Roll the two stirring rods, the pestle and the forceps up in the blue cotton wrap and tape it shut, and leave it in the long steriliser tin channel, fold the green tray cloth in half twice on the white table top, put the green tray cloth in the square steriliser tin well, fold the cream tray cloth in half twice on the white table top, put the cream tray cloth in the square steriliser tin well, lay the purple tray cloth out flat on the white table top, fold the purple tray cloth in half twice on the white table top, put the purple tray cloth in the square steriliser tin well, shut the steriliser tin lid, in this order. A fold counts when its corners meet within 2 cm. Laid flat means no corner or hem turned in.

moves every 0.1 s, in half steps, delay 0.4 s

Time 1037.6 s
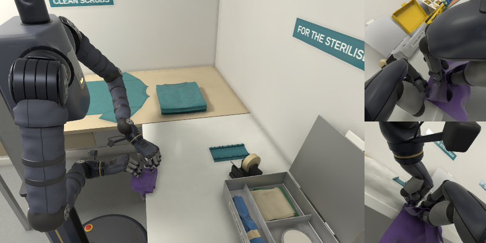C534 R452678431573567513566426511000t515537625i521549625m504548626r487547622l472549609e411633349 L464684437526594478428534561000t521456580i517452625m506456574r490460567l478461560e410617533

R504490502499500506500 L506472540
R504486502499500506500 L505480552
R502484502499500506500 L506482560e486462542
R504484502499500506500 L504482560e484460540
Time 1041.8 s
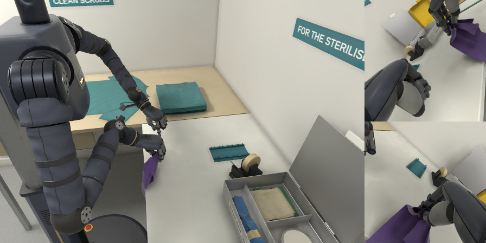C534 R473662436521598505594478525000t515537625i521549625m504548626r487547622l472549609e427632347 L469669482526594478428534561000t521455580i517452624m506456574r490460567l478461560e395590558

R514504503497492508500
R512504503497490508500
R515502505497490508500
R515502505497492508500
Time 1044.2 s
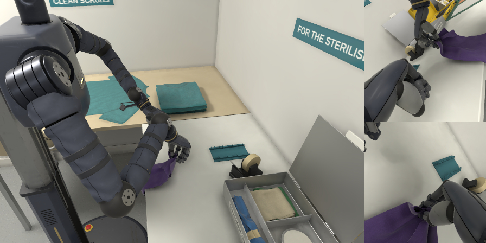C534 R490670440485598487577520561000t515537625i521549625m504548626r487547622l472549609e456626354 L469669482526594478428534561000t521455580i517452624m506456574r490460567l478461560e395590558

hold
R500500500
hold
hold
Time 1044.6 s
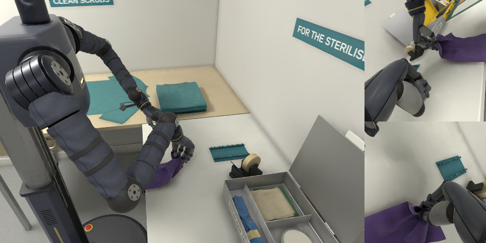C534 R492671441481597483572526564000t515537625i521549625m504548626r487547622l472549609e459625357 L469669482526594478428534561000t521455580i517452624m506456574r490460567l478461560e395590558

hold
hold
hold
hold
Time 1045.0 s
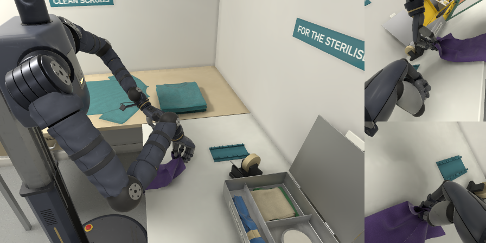C534 R493671441481597483572526564000t515537625i521549625m504548626r487547622l472549609e460625357 L469669482526594478428534561000t521455580i517452624m506456574r490460567l478461560e395590558

hold
hold
hold
hold
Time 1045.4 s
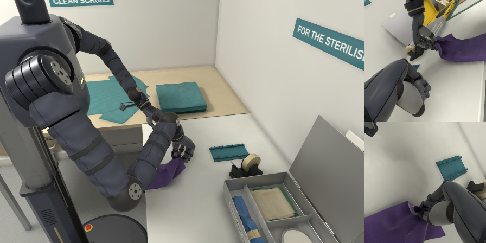C534 R493671441481597483572526564000t515537625i521549625m504548626r487547622l472549609e460625357 L469669482526594478428534561000t521455580i517452624m506456574r490460567l478461560e395590558

hold
hold
R502502502502500504500
R506504501503502506500
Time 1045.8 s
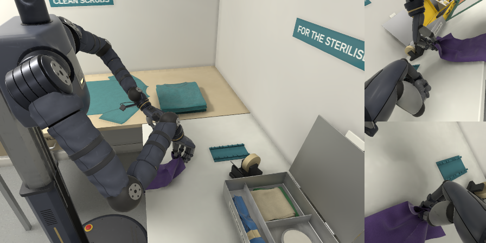C534 R493671441481597483572526564000t515537625i521549625m504548626r487547622l472549609e460625357 L469669482526594478428534561000t521455580i517452624m506456574r490460567l478461560e395590558

R508506501503502508500
R510506501503502508500
R508504501503502508500
R508504501505502508500
R508506503505504508500
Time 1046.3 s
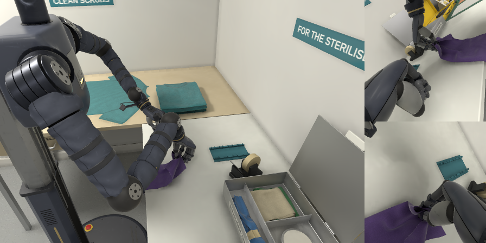C534 R493672441478596484572527564000t515537625i521549625m504548626r487547622l472549609e460625357 L469669482526594478428534561000t521455580i517452624m506456574r490460567l478461560e395590558

R508506501503504508500
R508504501503502506500
R510506501503502508500
R510506503505502508500
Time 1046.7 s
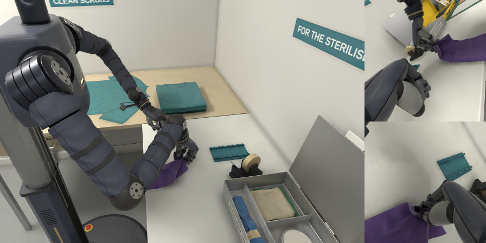C534 R495673442472595487571529564000t515537625i521549625m504548626r487547622l472549609e460624358 L469669482526594478428534561000t521455580i517452624m506456574r490460567l478461560e395590558

R508506503505502508500
R506506501503504508500
R508508501503504506500
R510508501503504506500
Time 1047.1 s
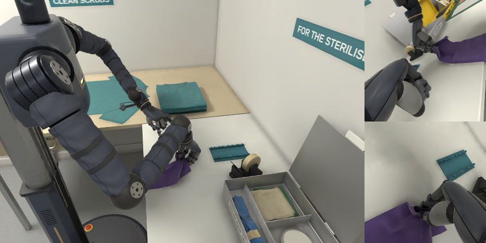C534 R497674442467594490571532563000t515537625i521549625m504548626r487547622l472549609e461624359 L469669482526594478428534561000t521455580i517452624m506456574r490460567l478461560e395590558

R510510501501506506500
R510510501501506506500
R508510501501506506500
R508510503501506506500
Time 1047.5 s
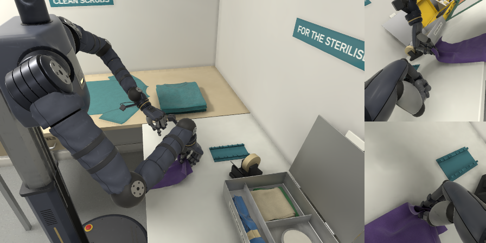C534 R498676443461592493570534562000t515537625i521549625m504548626r487547622l472549609e462624360 L469669482526594478428534561000t521455580i517452624m506456574r490460567l478461560e395590558

R510510503499506506500
R510510501499506506500
R508510501500506504500
hold
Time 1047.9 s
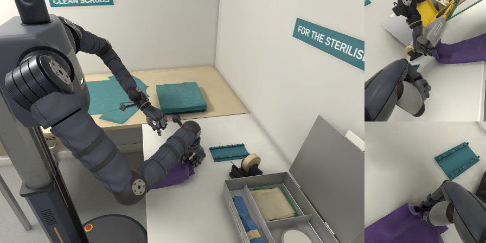C534 R500678443457590496571537559000t515537625i521549625m504548626r487547622l472549609e462624362 L469669482526594478428534561000t521455580i517452624m506456574r490460567l478461560e395590558

hold
hold
hold
hold
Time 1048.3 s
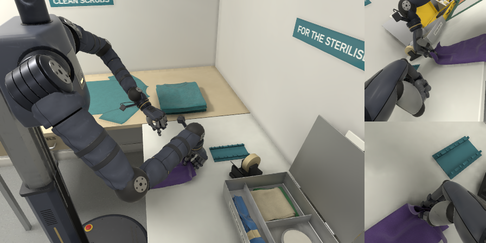C534 R502680444453588498572540556000t515537625i521549625m504548626r487547622l472549609e463624364 L469669482526594478428534561000t521455580i517452624m506456574r490460567l478461560e395590558

R500500498500500502500
hold
hold
hold
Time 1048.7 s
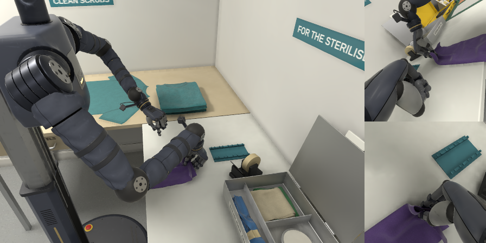C534 R502680444453588498572540556000t515537625i521549625m504548626r487547622l472549609e463624364 L469669482526594478428534561000t521455580i517452624m506456574r490460567l478461560e395590558

hold
Rt501513496 L503502488
R498498498t501508497i499498499m500501499r500504500l499504501 L505504473
R496496496t500498498i500509501m500512500r499514501l499510501 L506506461
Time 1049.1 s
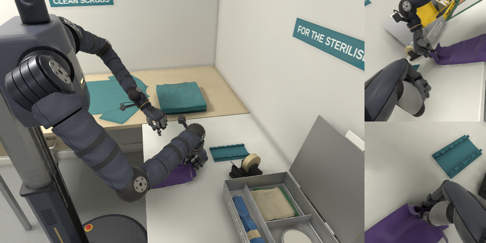C534 R502680443452588498572541556000t515537625i521549625m504548626r487547622l472549609e463624364 L469669482526594478428534561000t521455580i517452624m506456574r490460567l478461560e395590558

R493496495t500490499i499512500m500516500r500517500l499521501 L507508453
R493498495t501489499i500519500r501512500l500515500 L507508451e534520482
R493496495m500510500r501508499l501509499 L509508453e536520480
R495496494t500496500i500509499r500505499l501504499 L509508453e532522479
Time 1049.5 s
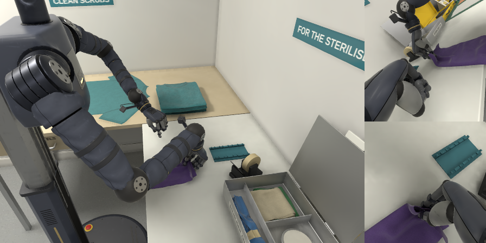C534 R502680443452588498572541556000t514537625i521549625m504549626r487549622l472551610e463624364 L470670478526594478428534560000t521455581i517452624m506456574r490460567l478461560e397592558

R495498494i500502500 L509510451e530524477
R493496495 L507510453e530524475
R494496497 L507510453
R496498498 L507510455
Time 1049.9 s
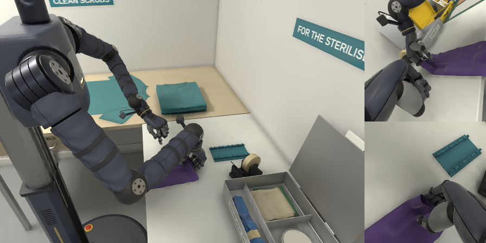C534 R500679442452588498572541556025t515526624i521567625m504565626r488565622l472567610e462624362 L472672468526594478428534561000t521455580i517452624m506456574r490460567l478461560e404596554

R498500498 L506512459
R498500498 L506514465
L506514465
L504514465
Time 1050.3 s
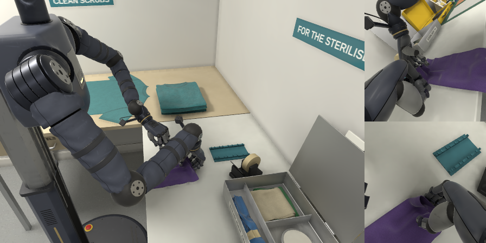C534 R499679441452588498572541556026t515526624i521567625m504567626r487568621l472570610e461624361 L473674457526594478428534561000t521455580i517452624m506456574r490460567l478461560e410602548

L505512467
L505512471
L504510476
L501506486
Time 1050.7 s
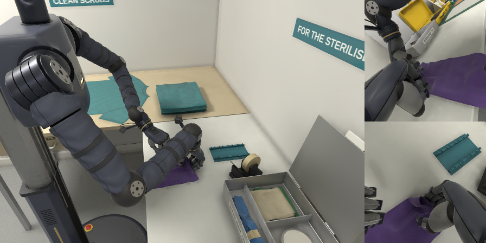C534 R499679441452588498572541556026t515526624i521567625m504567626r487568621l472570610e461624361 L475677449526594478428534561000t521455580i517452624m506456574r490460567l478461560e414607542

hold
hold
hold
hold
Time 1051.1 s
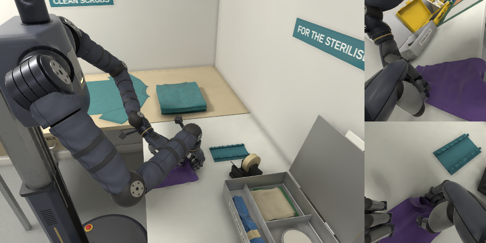C534 R499679441452588498572541556026t515526624i521567625m504567626r487568621l472570610e461624361 L476680443526594478428534561000t521455580i517452624m506456574r490460567l478461560e416611537

R502502500 L500504500
R504504500 L500510500e502502498
R504506502 L500512500e502504496
R502506502 L500512500e498506496
R502506502 L500512500
R502504500 L500512500
